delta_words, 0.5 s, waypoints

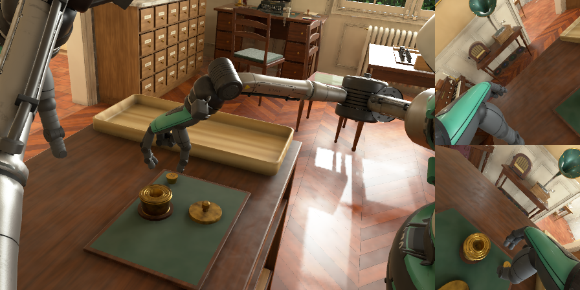R -75 403 672, 0 100 0, -97 0 23, 44, tips 15 17 125, 24 76 125, 6 77 126, -10 41 66, -22 40 59. L -220 219 410, 0 100 0, 88 0 -48, 96, tips 15 12 123, 21 -106 124, 4 -106 125, -13 -107 122, -28 -104 102. Camera 483, 4 46 89, 100 -8 0

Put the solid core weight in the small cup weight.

R right 8 down 22 away 42 open 1t500499500i500500500m500500500r500500500l500500500 L right 0
